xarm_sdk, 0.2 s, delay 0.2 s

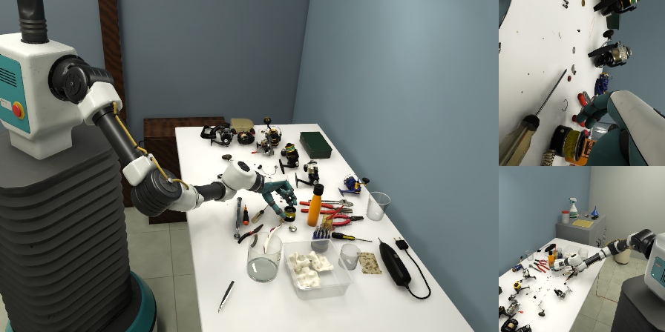R 393 -630 37, 6 -76 -64, 100 8 0, 58, tips 15 10 125, 24 83 125, 6 83 125, -10 40 66, -21 39 60. Camera -636 -1075 877, 73 43 -53, 54 -84 8
arm.set_servo_cartesian([393.4, -629.8, 36.9, -179.7, 50.0, 95.1])
arm.set_gripper_position(516)
arm.move_thumb(15.2, 9.6, 124.8)
arm.move_index(23.6, 82.7, 125.2)
arm.move_middle(6.1, 83.1, 125.4)
arm.move_ring(-9.6, 40.1, 65.9)
arm.move_little(-21.0, 39.4, 59.7)

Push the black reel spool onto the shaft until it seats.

arm.set_servo_cartesian([394.4, -636.7, 30.2, -179.8, 50.0, 95.0])
arm.set_gripper_position(411)
arm.move_thumb(15.2, 15.3, 124.0)
arm.move_index(23.6, 80.4, 125.2)
arm.move_middle(6.1, 80.8, 125.4)
arm.move_ring(-9.7, 40.0, 65.1)
arm.move_little(-21.0, 39.4, 58.7)
